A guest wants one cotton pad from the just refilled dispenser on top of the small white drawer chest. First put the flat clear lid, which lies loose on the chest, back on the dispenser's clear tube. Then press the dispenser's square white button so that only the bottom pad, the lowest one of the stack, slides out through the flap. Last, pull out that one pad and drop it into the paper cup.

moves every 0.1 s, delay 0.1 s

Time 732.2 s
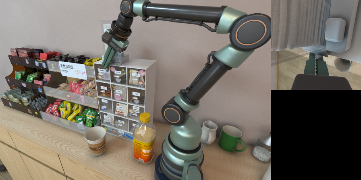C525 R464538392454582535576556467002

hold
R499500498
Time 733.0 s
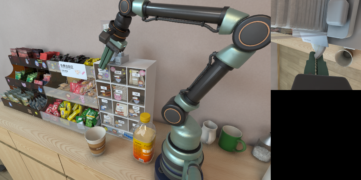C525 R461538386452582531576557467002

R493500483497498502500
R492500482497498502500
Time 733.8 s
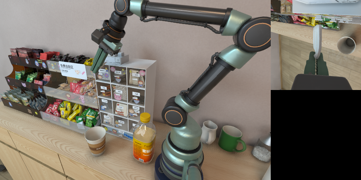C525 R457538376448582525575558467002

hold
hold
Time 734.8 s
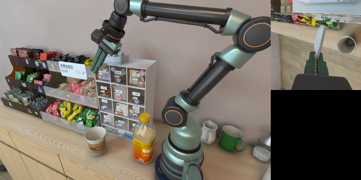C525 R457538375448582525575558467002

hold
hold
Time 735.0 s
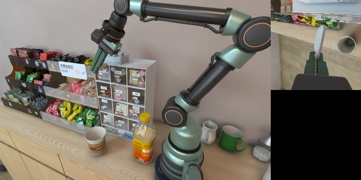C525 R457538375448582525575558467002

hold
hold
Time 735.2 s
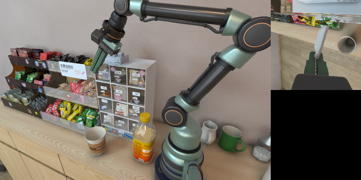C525 R457538375448582525575558467002

hold
R499506497499499499500
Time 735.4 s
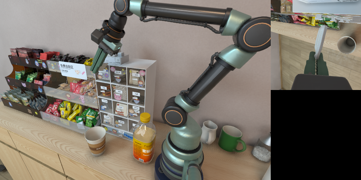C525 R457538375448582525575558467002

R496514492499498499500
R493524487498497499500
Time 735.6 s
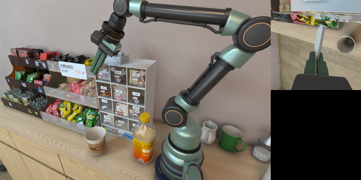C525 R456540374449582524576557468002

R491532482497496498500
R489537478497495497500
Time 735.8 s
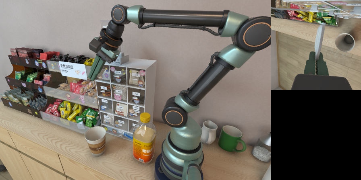C525 R454546371449583521577555469002

R488539477497495497500
R489540479497496497500
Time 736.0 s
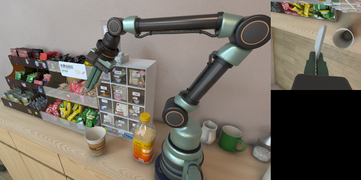C525 R452554367450585517580553471002

R491541482497497497500
R493543488497500497500
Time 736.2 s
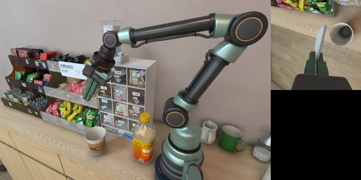C525 R449563363452586514582550471002

R495545494497502497500
R497545498497503497500
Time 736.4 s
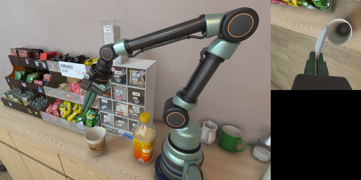C525 R448576361454588512583547469002

R498544499497503497500
R498540500498503497500
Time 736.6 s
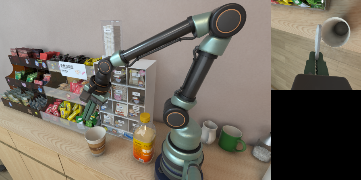C525 R447583361456589511583545467002

R499536500498502498500
R500530500499501499500
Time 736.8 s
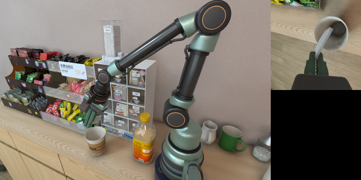C525 R447592361458590511583543464002

R500524500
R500516500
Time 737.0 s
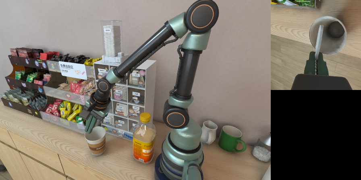C525 R447600361459591511583542464002

R500510500
hold
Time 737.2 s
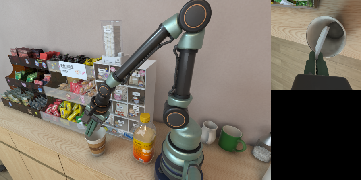C525 R447602361459591511583542464002

R500501500
hold
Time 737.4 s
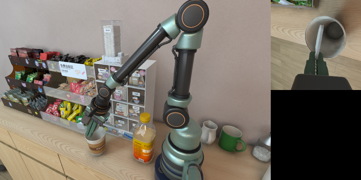C525 R446602361459591511583542464002

hold
hold
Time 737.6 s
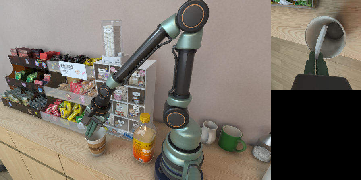C525 R447602361459591511583542464002

hold
hold
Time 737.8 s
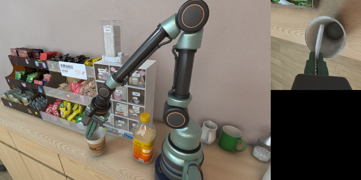C525 R447602361459591511583542464002

hold
hold
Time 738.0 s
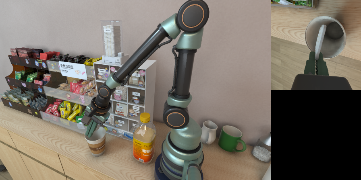C525 R447602361459591511583542464002

hold
hold
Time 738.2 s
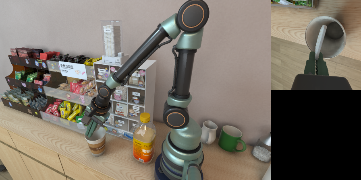C525 R447602361459591511583542464002

hold
hold
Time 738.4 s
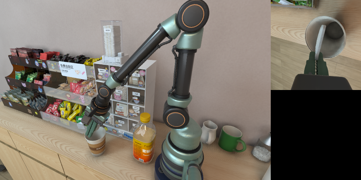C525 R447602361459591511583542464002

hold
hold
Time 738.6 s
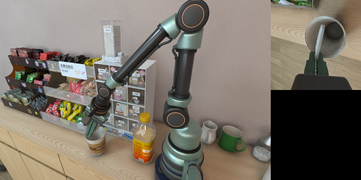C525 R447602361459591511583542464002

hold
hold
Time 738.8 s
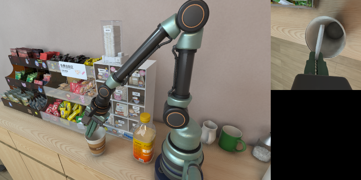C525 R447602361459591511583542464002

R501500500500500500524
hold
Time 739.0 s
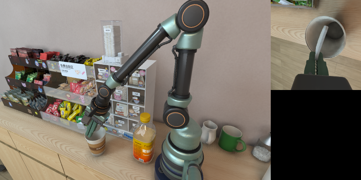C525 R447602361459591511583542464002

R500500500
hold
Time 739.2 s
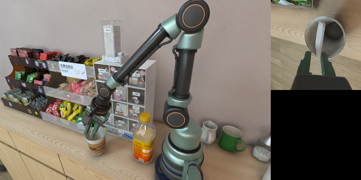C525 R447602361459591511583542464026

R499499500
R499495500
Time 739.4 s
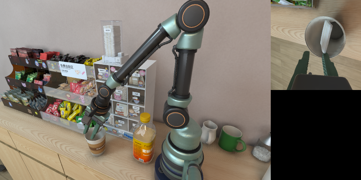C525 R447602361459591511583542464026

R499490500500500500504
R497482501
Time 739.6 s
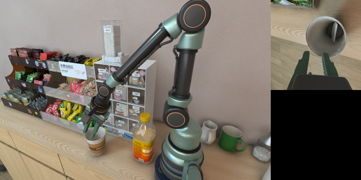C525 R446601361459591511583542464030

R495473503500500499519
R493466506500501498500
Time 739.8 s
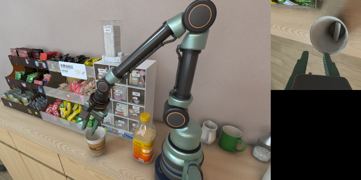C525 R446596361459591511583542464044

R492462508499502498522
R492460509499502498500
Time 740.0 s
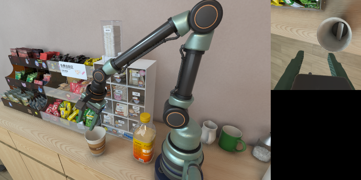C525 R444588363461591511584540463063

R493462509499502498509
R494472507500502498500
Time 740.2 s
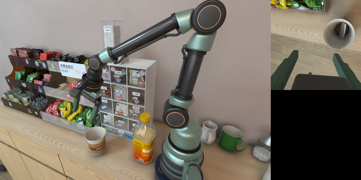C525 R442577365463592511584538461080

R496483505500501499500
R498492503
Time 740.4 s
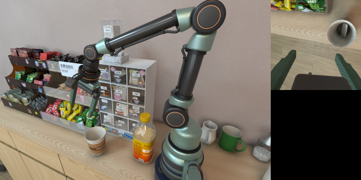C525 R442574366464593511584537460080

R499498501500500500500
hold
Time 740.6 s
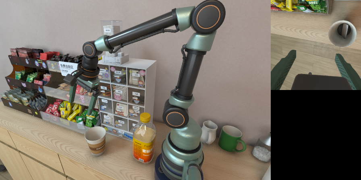C525 R441572366464593511584537460080

hold
hold
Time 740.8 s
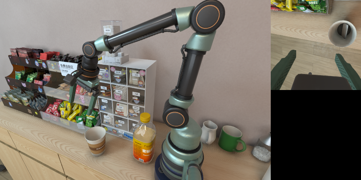C525 R441573366464593511584537460080

hold
hold
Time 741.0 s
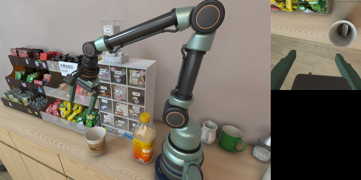C525 R441573366464593511584537460080

hold
hold
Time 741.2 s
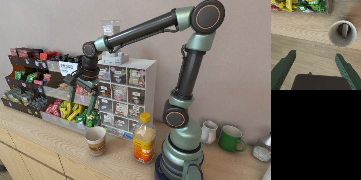C525 R441573366464593511584537460080

hold
hold
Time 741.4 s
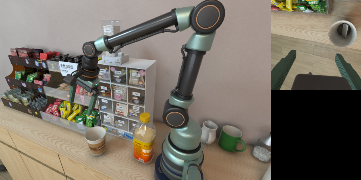C525 R441573366464593511584537460080

done
